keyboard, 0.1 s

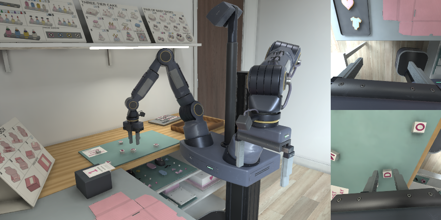R -195 477 1226, 0 100 0, 88 1 -47, 36. L 225 287 516, 0 100 0, -58 0 82, 110. Base. Camera 1339, -1 23 97, 100 4 0

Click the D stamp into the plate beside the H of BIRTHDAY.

R> a1 f3 s5
